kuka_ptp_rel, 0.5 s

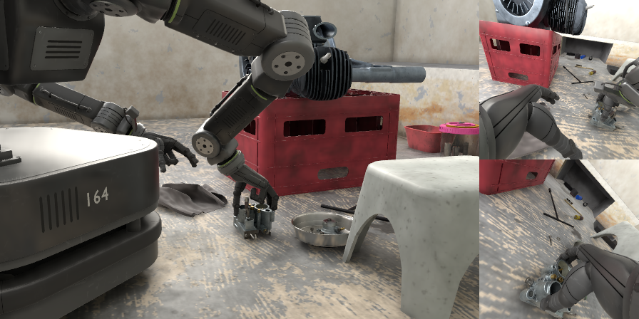R joints 71 39 -123 100 31 -77 140, 458 -243 50, 1 0 -100, 65 -76 1, 65, tips 13 1 105, 20 78 105, 5 79 105, -9 35 47, -18 35 42. L joints 54 36 -97 102 5 -20 118, 444 -45 136, -15 -73 -67, -98 21 -1, 81, tips 13 11 103, 20 -89 104, 5 -90 105, -8 -34 55, -18 -33 50. Torso joints 58. Camera -521 -758 409, 85 48 -21, 49 -87 0

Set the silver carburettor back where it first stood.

R: PTP_REL {A1 -0.43, A2 -0.32, A3 0.11, A4 -0.82, A5 0.12, A6 0.51, A7 -0.35}
R: GRIP(50.4)
R: SET_thumb({thumb_x -0.4, thumb_y -7.9, thumb_z 1.5})
R: SET_index({index_x -0.1, index_y 3.7, index_z 0.3})
R: SET_middle({middle_x -0.1, middle_y 4.3, middle_z 1.0})
